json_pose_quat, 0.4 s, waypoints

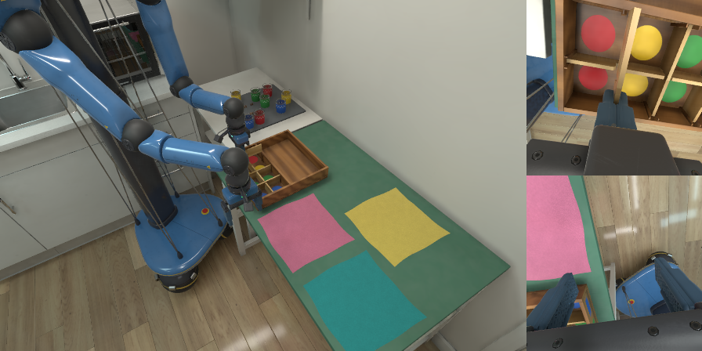R 636 -151 162, 0 0 -100, -50 -87 0, 94. L 433 136 101, 0 0 -100, 85 -52 0, 4. Base. Camera 1019 -601 920, -39 58 -71, 87 49 -7
{"right": {"position": [0.636, -0.151, 0.162], "rotation": [0.001, 0.966, -0.258, 0.000], "gripper": 0.094}, "left": {"position": [0.433, 0.136, 0.101], "rotation": [0.002, 0.872, 0.490, -0.001], "gripper": 0.004}, "base": [0.000, 0.000, 0.000]}

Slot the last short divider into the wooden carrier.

{"left": {"position": [0.433, 0.136, 0.093], "gripper": 0.000}}
